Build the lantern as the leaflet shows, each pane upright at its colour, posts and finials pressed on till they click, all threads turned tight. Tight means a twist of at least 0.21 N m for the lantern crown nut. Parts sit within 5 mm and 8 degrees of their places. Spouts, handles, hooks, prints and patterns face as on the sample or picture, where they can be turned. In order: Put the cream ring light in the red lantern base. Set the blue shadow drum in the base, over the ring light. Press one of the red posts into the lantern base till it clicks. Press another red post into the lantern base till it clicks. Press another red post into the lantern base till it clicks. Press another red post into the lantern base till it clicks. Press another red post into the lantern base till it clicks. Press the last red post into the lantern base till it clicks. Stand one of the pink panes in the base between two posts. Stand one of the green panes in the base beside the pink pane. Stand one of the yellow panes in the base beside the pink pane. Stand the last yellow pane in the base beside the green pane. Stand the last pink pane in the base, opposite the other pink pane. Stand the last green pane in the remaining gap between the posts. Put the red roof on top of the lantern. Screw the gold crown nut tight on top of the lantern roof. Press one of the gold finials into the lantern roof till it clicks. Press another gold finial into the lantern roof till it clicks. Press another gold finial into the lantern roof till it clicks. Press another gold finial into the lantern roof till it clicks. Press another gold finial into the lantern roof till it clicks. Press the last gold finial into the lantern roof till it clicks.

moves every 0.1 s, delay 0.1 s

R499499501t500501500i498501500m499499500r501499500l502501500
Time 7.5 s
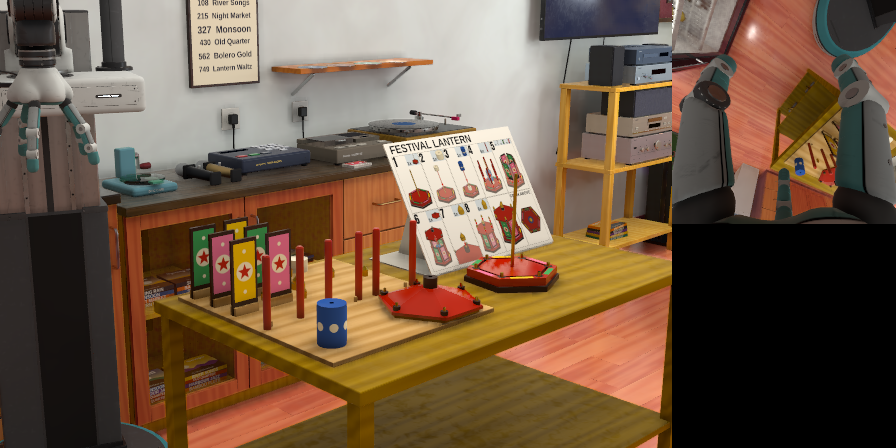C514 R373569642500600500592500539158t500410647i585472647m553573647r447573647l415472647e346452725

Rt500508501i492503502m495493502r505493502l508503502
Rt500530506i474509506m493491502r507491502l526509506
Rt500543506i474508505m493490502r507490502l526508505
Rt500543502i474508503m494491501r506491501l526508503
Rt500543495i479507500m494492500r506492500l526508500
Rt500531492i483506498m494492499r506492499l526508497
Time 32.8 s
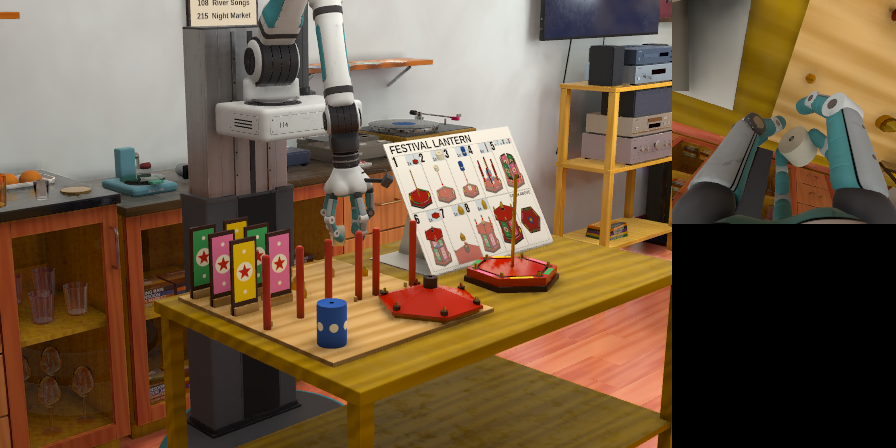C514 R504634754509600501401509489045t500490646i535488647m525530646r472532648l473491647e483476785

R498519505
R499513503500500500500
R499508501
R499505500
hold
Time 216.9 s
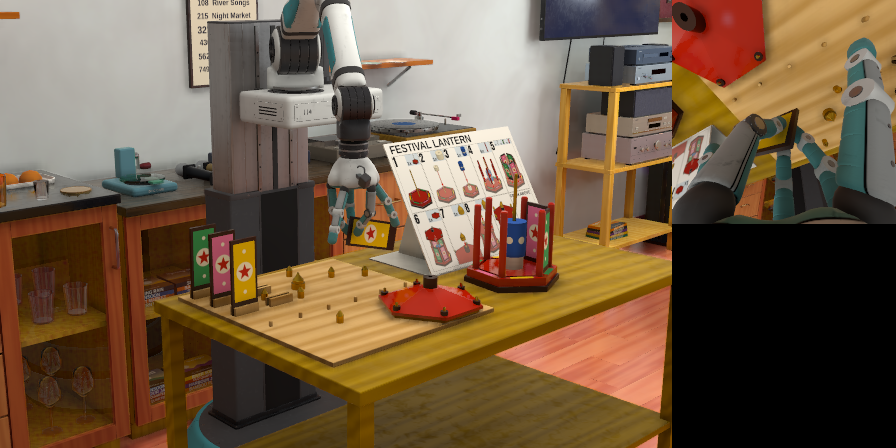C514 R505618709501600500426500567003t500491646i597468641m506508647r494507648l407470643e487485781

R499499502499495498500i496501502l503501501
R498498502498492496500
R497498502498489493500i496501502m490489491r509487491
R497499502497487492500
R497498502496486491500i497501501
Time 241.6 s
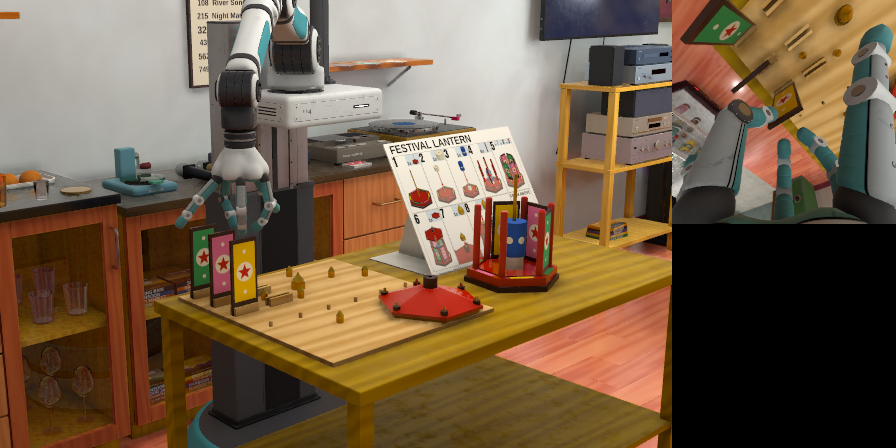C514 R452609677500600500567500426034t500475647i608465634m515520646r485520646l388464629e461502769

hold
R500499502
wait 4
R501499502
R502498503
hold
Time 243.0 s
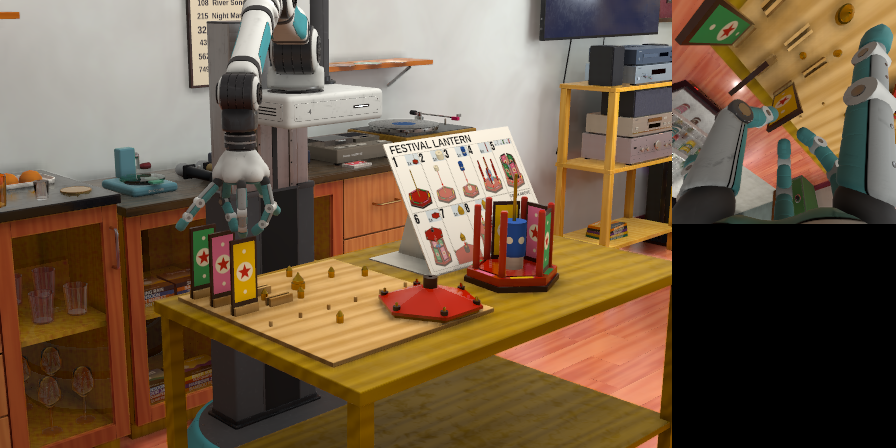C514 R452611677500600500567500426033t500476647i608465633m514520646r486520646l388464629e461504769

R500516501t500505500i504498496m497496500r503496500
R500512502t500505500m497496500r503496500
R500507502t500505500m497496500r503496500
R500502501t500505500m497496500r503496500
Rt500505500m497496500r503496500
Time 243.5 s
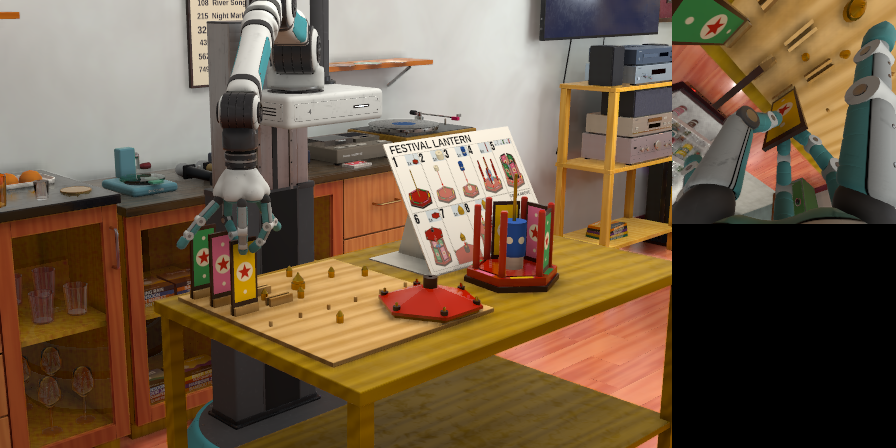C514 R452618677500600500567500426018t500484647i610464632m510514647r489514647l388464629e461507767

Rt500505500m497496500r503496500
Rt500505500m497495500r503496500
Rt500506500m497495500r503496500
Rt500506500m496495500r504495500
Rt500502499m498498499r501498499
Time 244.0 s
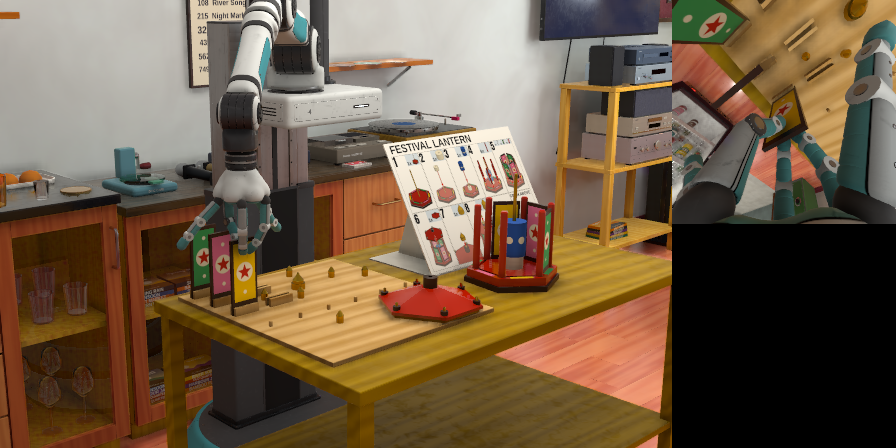C514 R452618677500600500567500426006t500491648i610464632m507509648r493510648l388464629e461507767

Rt500507495i502500498m495494495r504494495l502501502
R500500502t500513491i499501501m492489491r507490492l505502505
Rt500516489i496502504m491487490r509488491l506502505
Ri494502504l506502505
Ri495502504l506502505
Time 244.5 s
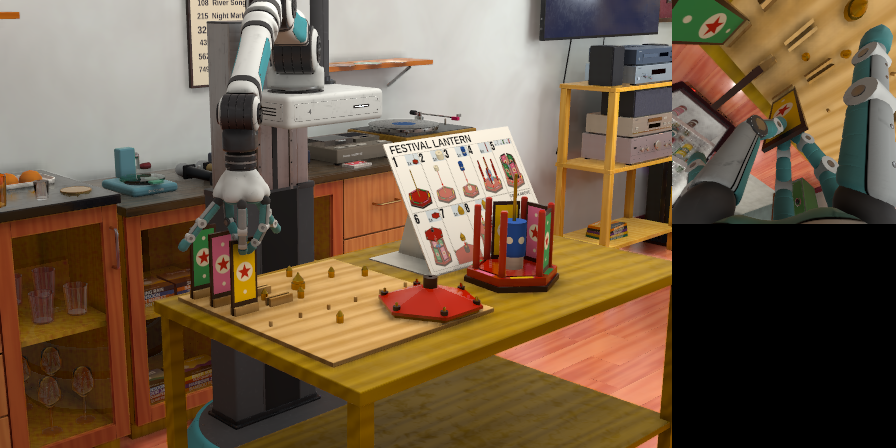C514 R452618677500600500567500426003t500492647i606466635m506508647r493508647l392465634e461507767

Ri495501504m492488491r509489492l506502505
R500496501i493502504l506502504
R500493501i496501503l506502504
R501488501i499500501l504501503
R502482502l506502503
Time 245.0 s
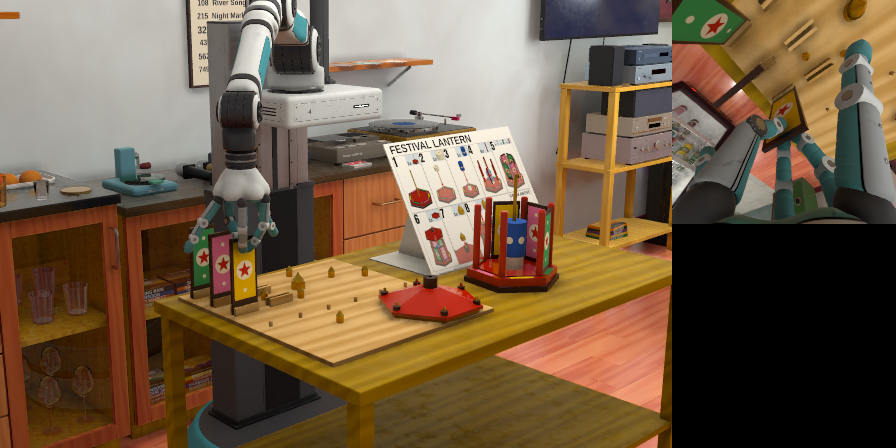C514 R452617677500600500567500426003t500492646i597469642m506508647r494508647l401468640e461506768

R503477503500499500500l504501502
R510478504500495500500l501500500
R517481506501490500500l503501501
R523484507500485500500
R526488508500482500500l505501502
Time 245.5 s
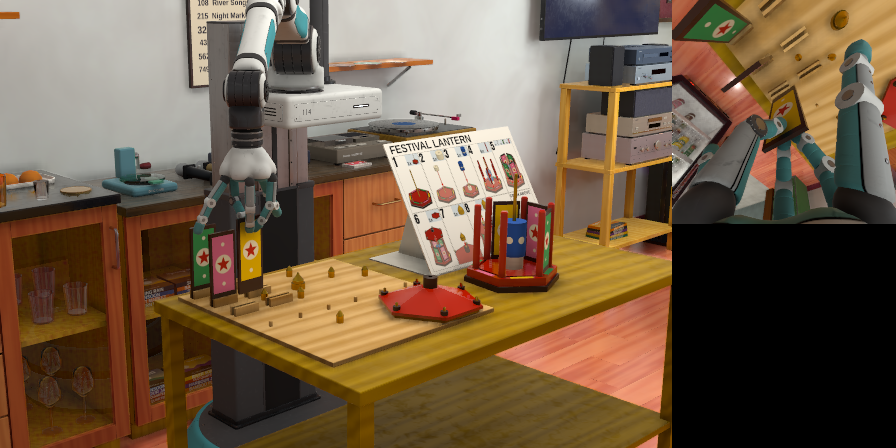C514 R458606679500600500575500433003t500492646i598468641m506508647r494508647l406470643e465498771

R528489508500482500500l504501502
R530490508500482499500
R531492509500481499500
R531493509500481500500
R532493509500482500500
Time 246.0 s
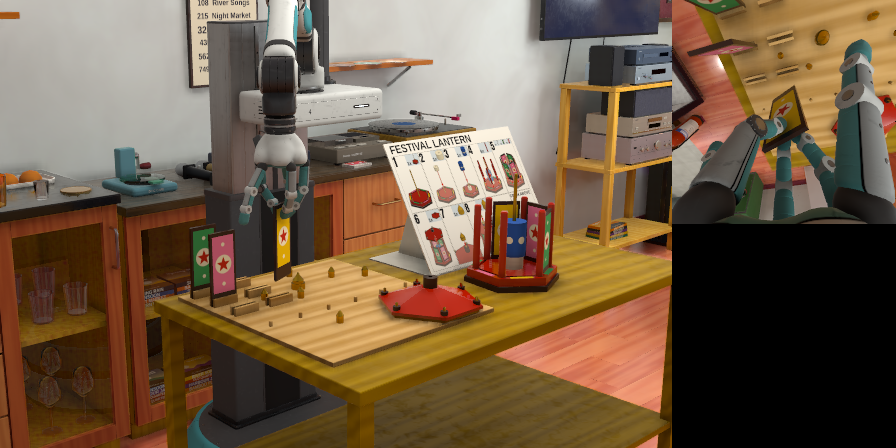C514 R474602683500600500593500464003t500492646i598468641m506508647r494508647l411471645e472492774

R532493509500482500500
R532494509500482500500
R533495509500482500500
R533495509500482500500
R533496509500482500500
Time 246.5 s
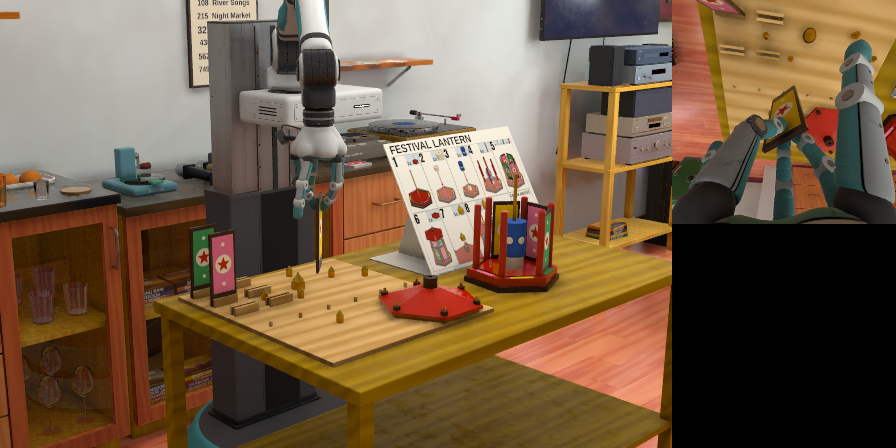C514 R492599687500600500600500498003t500492646i598468641m506508647r494508647l411471645e481488777

R534497510500481499500
R534497510500481499500
R533496509500482500500
R534496509500482500500
R535497509500482500500
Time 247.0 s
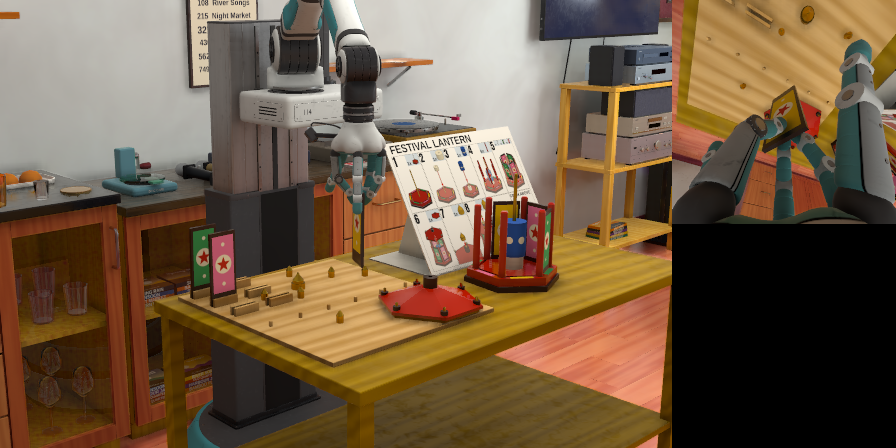C514 R511598692500600500594500533003t500492646i598468641m506508647r494508647l411471645e489487779

R534498510500482500500
R534498510500482499500
R535498510500482499500
R535499510500481500500
R535499509500481500500
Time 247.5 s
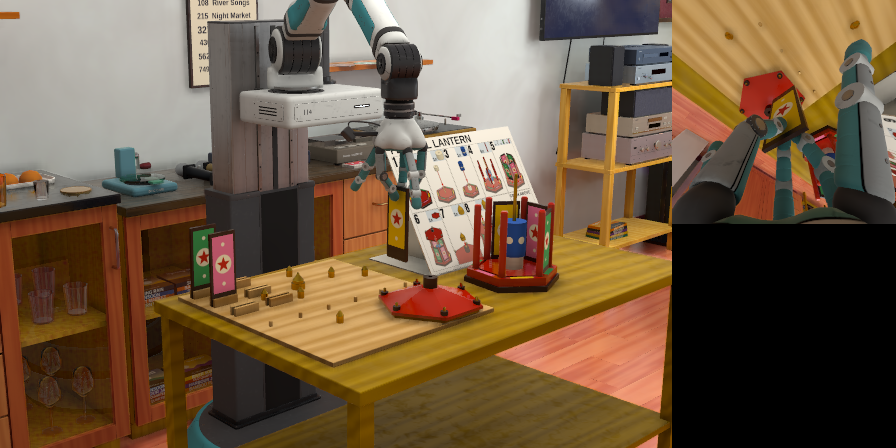C514 R531597696500600500577500564003t500492646i598468641m506508647r494508647l411471645e498488781

R535500509500482500500
R535500509500482499500
R535500510500482499500
R536501510500482500500
R536501510499482500500
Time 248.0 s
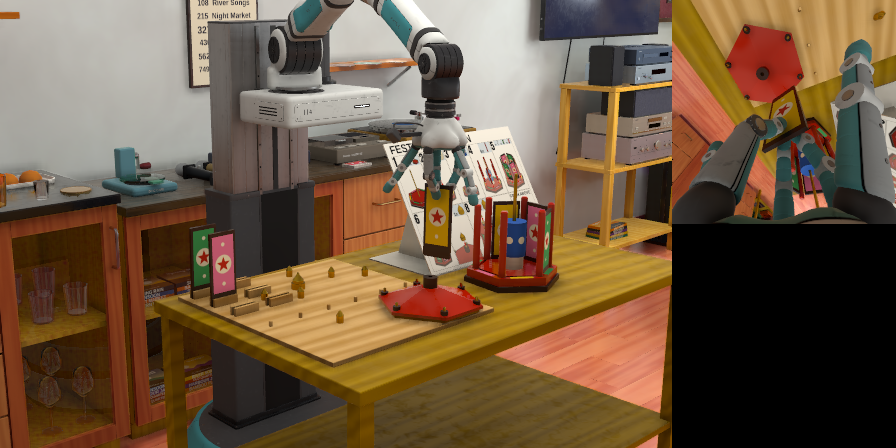C514 R551597701500600501550499587003t500492646i598468641m506508647r494508647l411471645e507493783

R536502509499482499500
R536502510500481499500
R536503510500481500500
R537504510500482500500
R537506510500483500500
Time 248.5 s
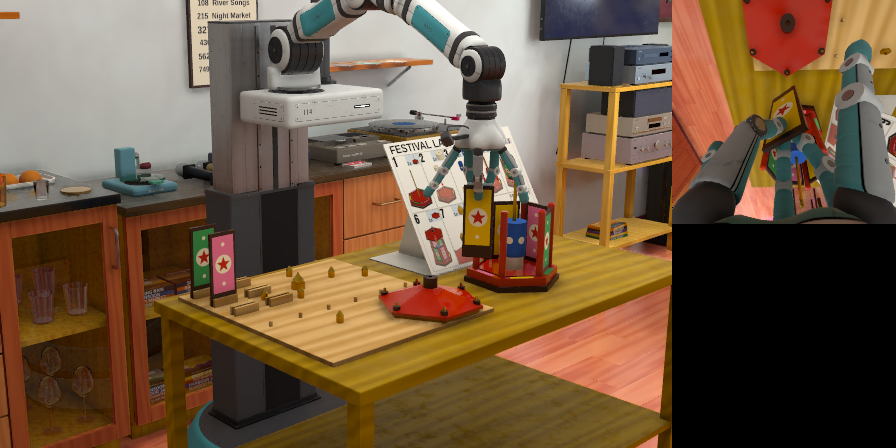C514 R572599706500600500516500599003t500492646i598468641m506508647r494508647l411471645e518501785

R536507509500484499500
R533509509500486499500
R527510508500492499500t500514491m492487491r509489491
R522510506
R514510504
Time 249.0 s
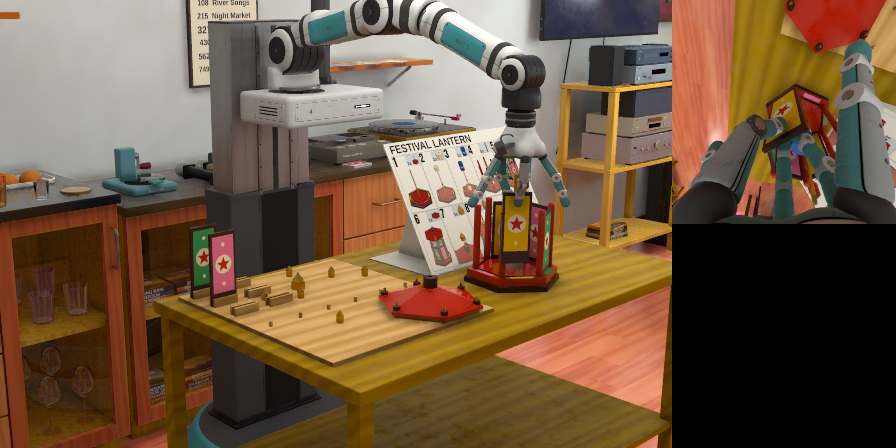C514 R590605711500600500492500600003t500492646i598468641m506508647r494508646l411471645e526516786

R507509502
R502506501
R500503501
R499502501
hold
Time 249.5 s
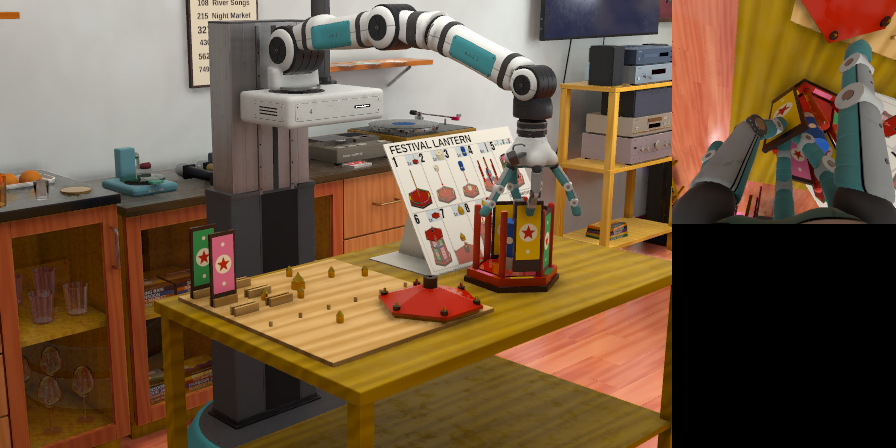C514 R594609712501600500493500600003t500492646i598468641m506508647r494508646l411471645e528520786

hold
hold
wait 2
R496498500
hold
R497499500
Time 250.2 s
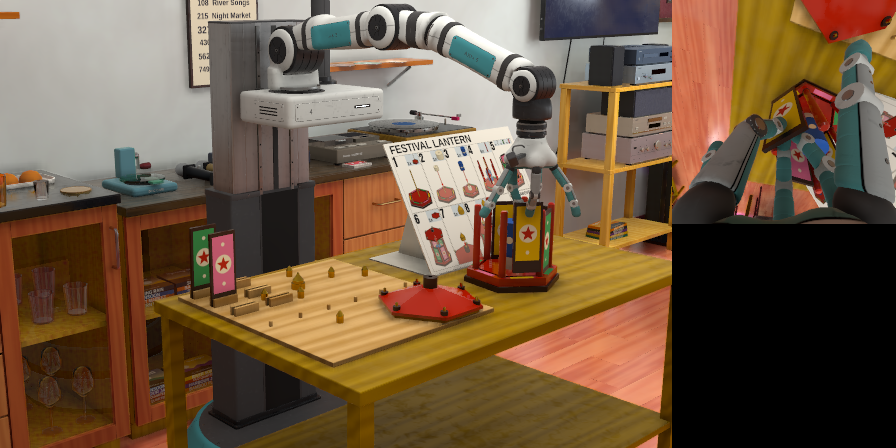C514 R593609712501600500493500600003t500492646i598468641m506508647r494508646l411471645e527520785

hold
hold
R498499503500500501500
R498499506t500523483i503499498m486481483r513483485l497499499
R499499509500501501500t500534470m480473472r519474474
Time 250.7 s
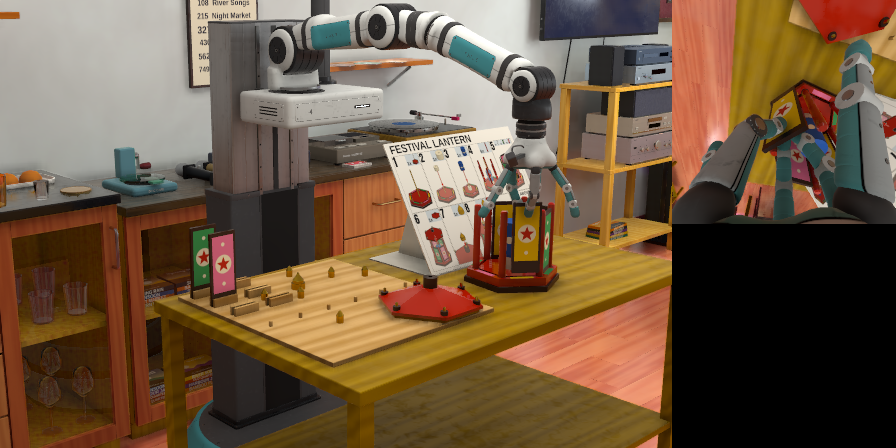C514 R593609712500600500493500600003t500492646i598468641m506508647r494508646l410471645e528519786

R498500512t500535467m479471470r520473472l499500499
R498501513m480471470
R497502512i499500500l502501500
R497503510t500534469
R498503507
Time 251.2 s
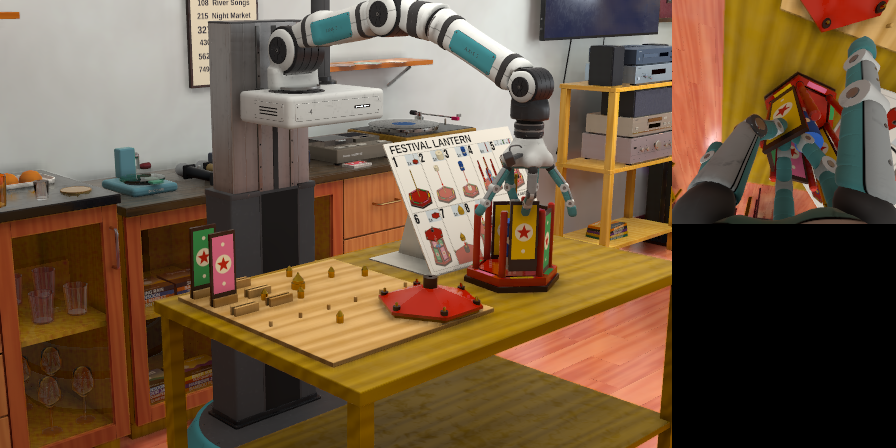C514 R593610719499600500494500600001t500493645i599468640m505508646r494508646l411471644e528512788

R498502504i496502502l500500501
R498502503i494502503
Ri494502504
Ri494502503
hold
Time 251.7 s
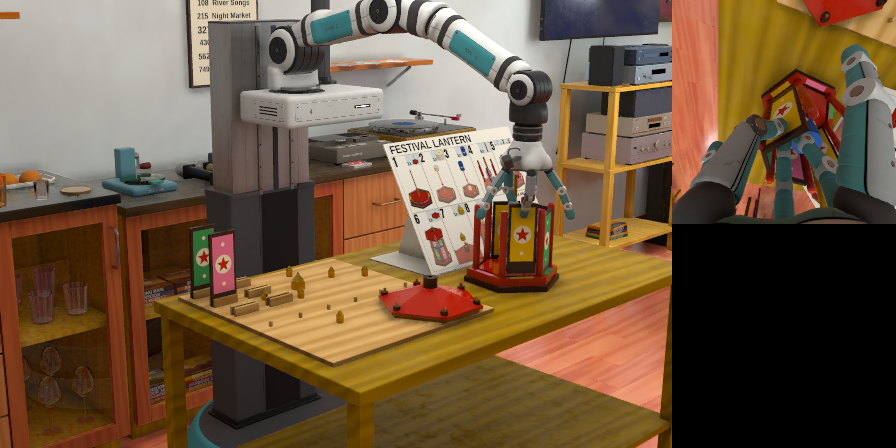C514 R593612720499600500494500600001t500493645i593470644m505508646r494508646l410471645e528511789

hold
R499501501
R500504502
R499505502
R499504501
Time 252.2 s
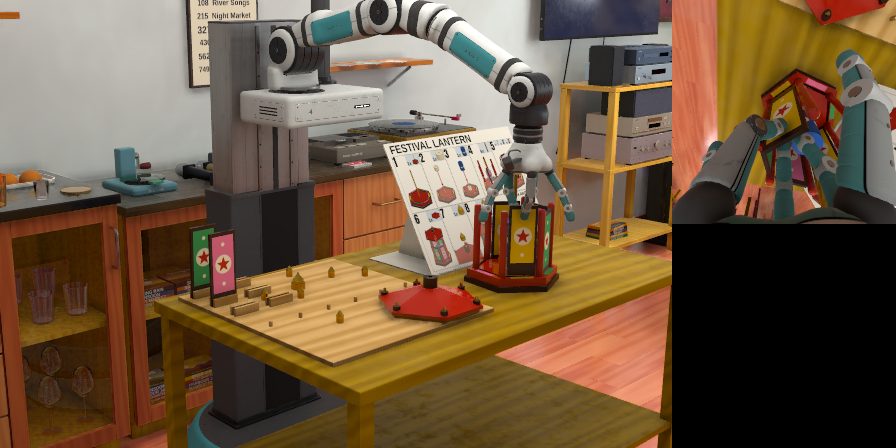C514 R593613720499600500494500600001t500493645i590471645m505508646r494508646l411471645e528512789

R498505500
R498507500
R498508500
R499506500
R499503501
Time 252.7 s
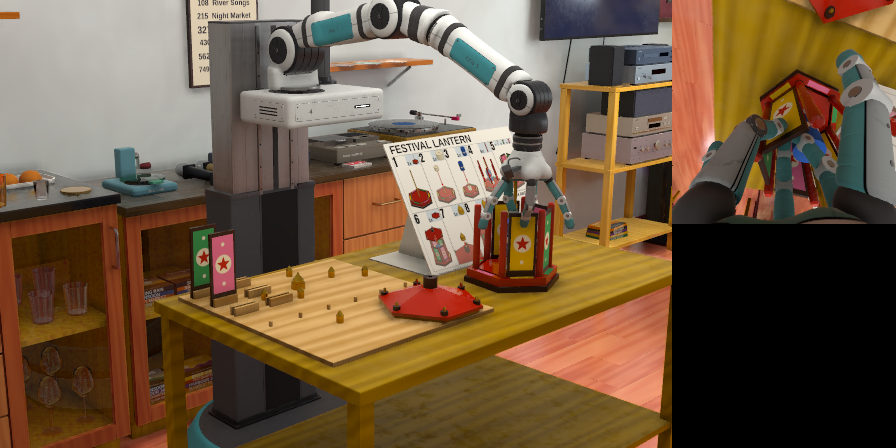C514 R593617720499600500494500600001t500493645i590471645m505508646r494508646l411471645e529515788

hold
hold
R498499500
Rt500527478i499500500m484476478r516478480
Rt500510494i499500500m494491494r506492494
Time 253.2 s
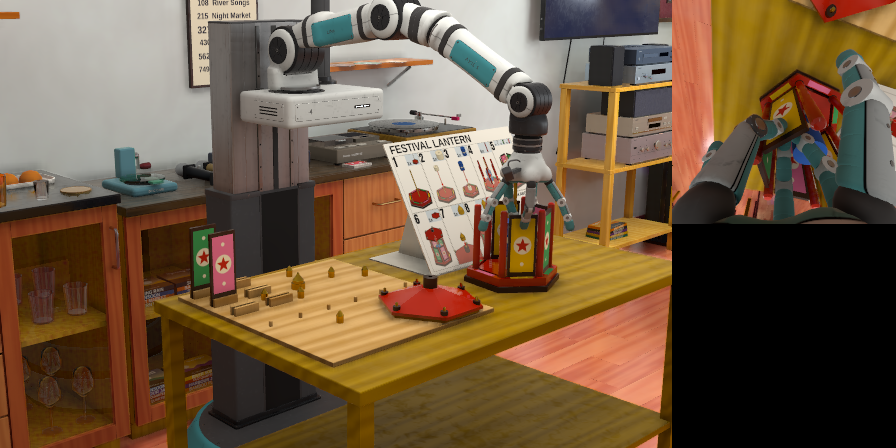C514 R593618720499600500494500600001t500493645i590471645m505508646r494508646l411471645e529514788

R499500500t500499500i501500500m500501500r500501500
Ri501500500
Rt500500499m500500499r500500499
Rt500500499m500500499r500500499
Rt500498499m501502499r499502499
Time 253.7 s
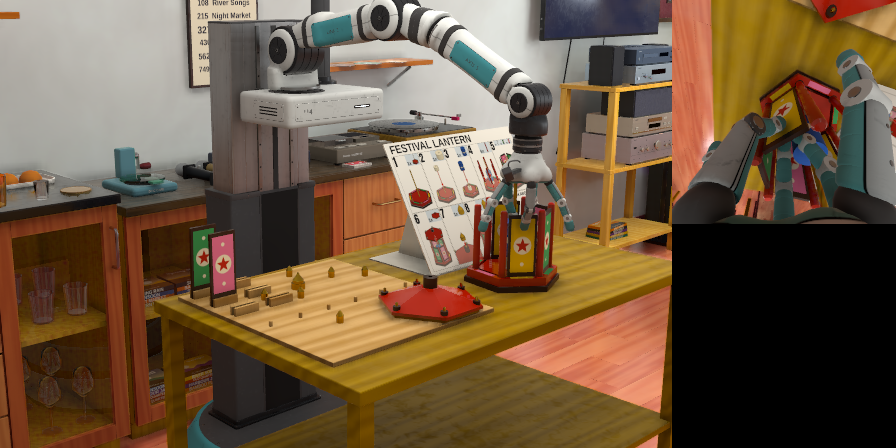C514 R593618720499600500494500600007t500490646i590471645m507510647r493510646l411471645e529515788

Rt500493500i507498496m503505500r497505500l492497496
Rt500487500i513496492m505507500r494507500l487496492
Rt500487501i513496492m507509501r493509501l487496492
Ri513496491l489496492
Ri510497493l489496491
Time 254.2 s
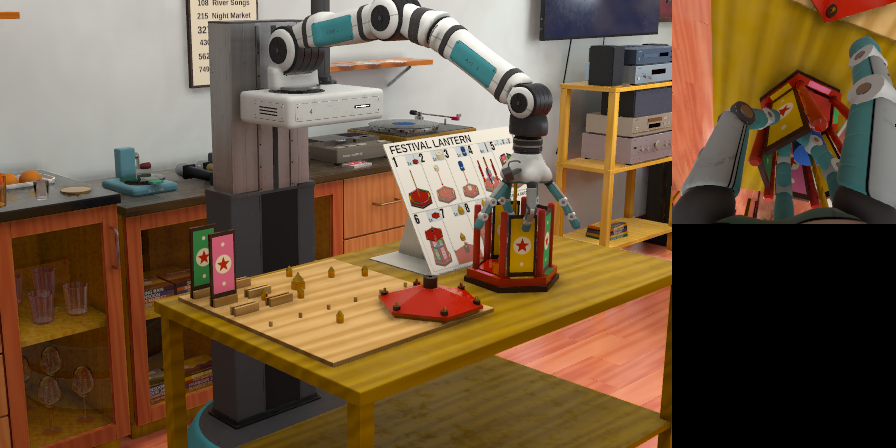C514 R593618720499600500494500600031t500476646i604466637m513518647r486519646l397467637e529515788

Ri508497493l491497492
Ri505498495
hold
Ri504499496
Ri504499496l499500499
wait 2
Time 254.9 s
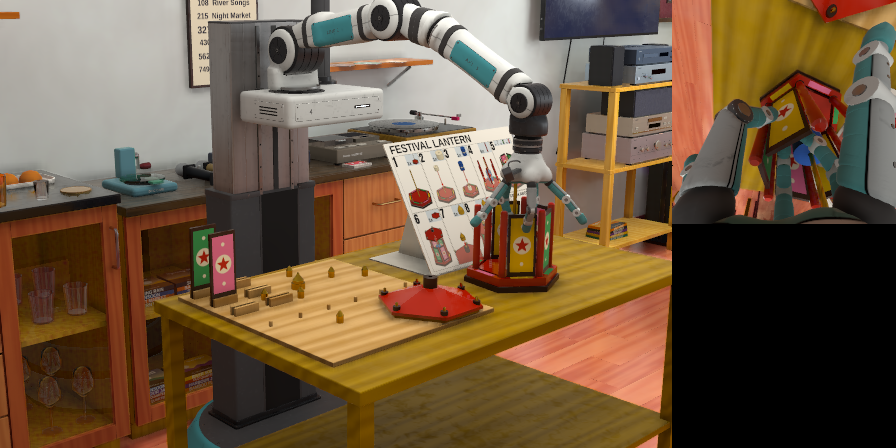C514 R593618720499600500494500600034t500475646i609465633m515520647r485520647l388464629e529515788

R498498501
R498496501
R498490500
R498484500
R497476500
R494470500500501500500
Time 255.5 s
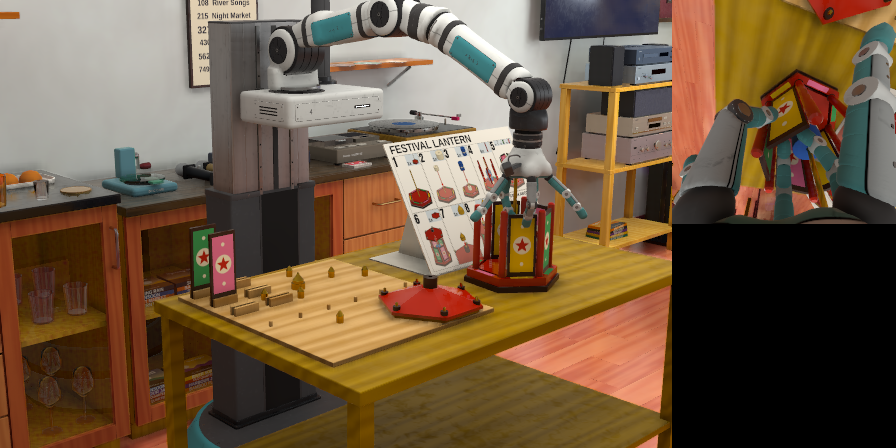C514 R593613720499600500494500600034t500475646i609465633m515520647r485520647l388464629e528510789

R482472497500509500500
R468477494500518500500
R456482492500524500500
R450486491500528500500
R447489490500529500500
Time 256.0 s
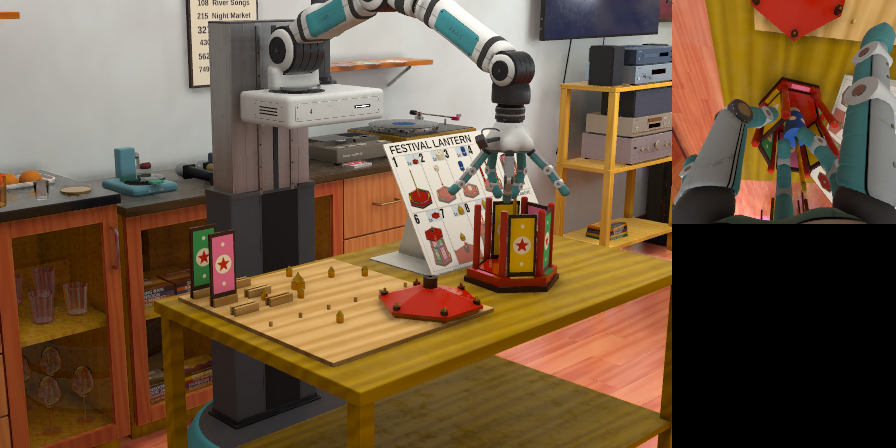C514 R578601717499600500523500597034t500475646i609465633m515520647r485520647l387464629e518494789

R447491490500528500500
R447492490500527500500
R447494490500527501500
R446495490500527501500
R446496491500526500500
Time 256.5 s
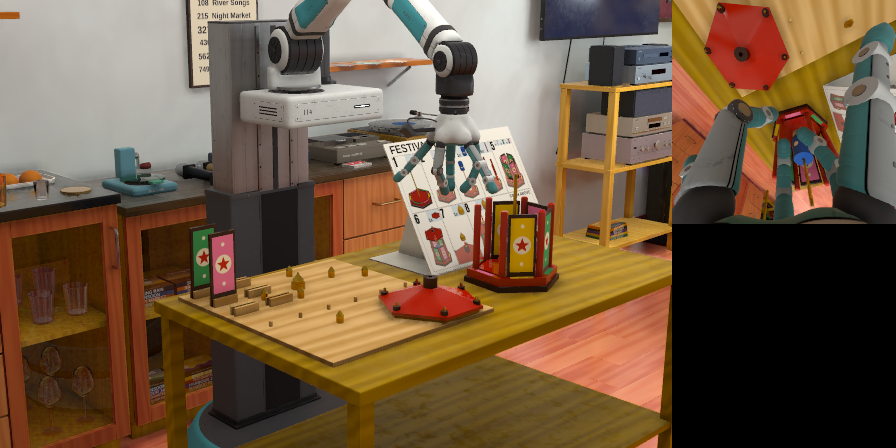C514 R549597712499600500570500572034t500475646i609465633m515520647r485520647l387464629e504483789

R447496491500526500500
R447497490500526500500
R447498490500525500500
R447499490500525501500
R447499490500525501500
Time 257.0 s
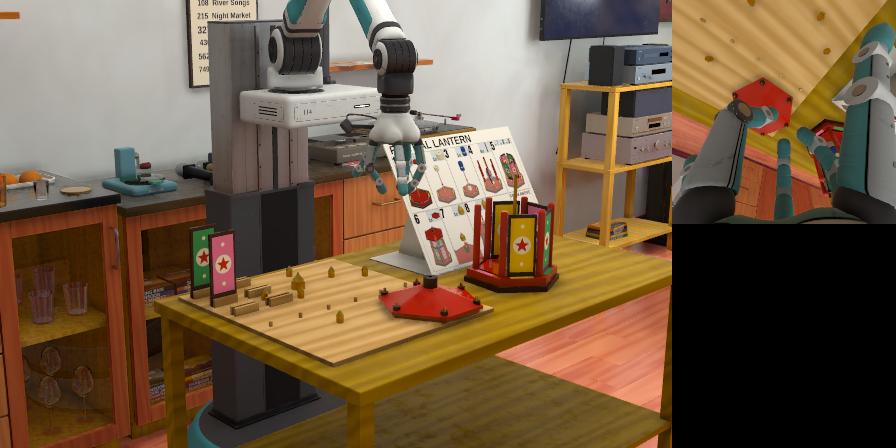C514 R520596706500600500596500529034t500475646i609465633m515520647r485520647l387464629e490478787

R447500491500525500500
R447501491499525500500
R447501491499525501500
R447502491500524500500
R447503491500524500500
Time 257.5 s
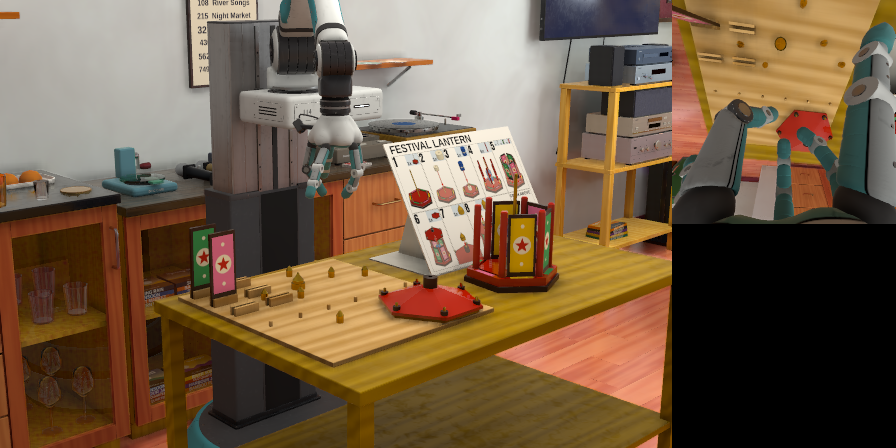C514 R490596700500600500598500481034t500475646i609465633m515520647r485520647l387464629e477478784

R447504490500524500500
R448504490500523500500
R448506491500523501500
R449507492500522501500
R452509492500519500500
